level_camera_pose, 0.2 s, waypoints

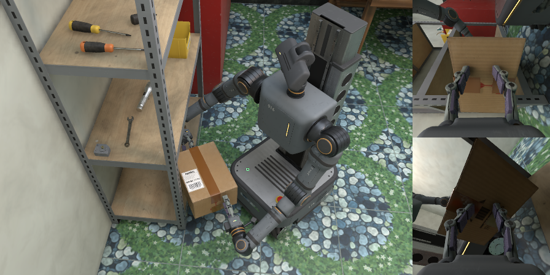R -117 1515 1116, 34 5 -94, -47 87 -12, 52. L 56 1507 831, -30 1 95, 4 100 0, 53. Camera 1812, -2 78 63, 100 2 0
R471879529534505406453587488052 L514877458470501595504600500053

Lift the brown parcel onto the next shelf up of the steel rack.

R474873519538502408455588483047 L517871453468500595503600501049
